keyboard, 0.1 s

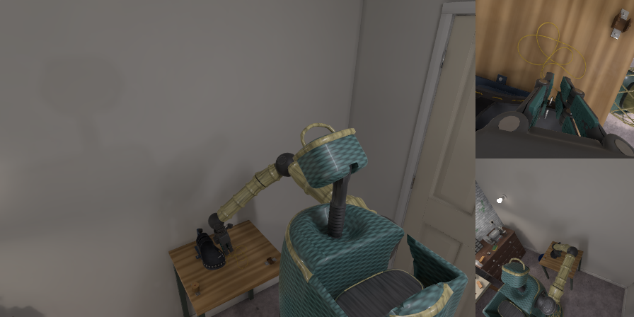R -122 1210 1273, 19 98 12, 52 0 -85, 15. Camera 1313, -2 45 89, 100 5 0

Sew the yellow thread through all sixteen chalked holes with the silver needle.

> x3
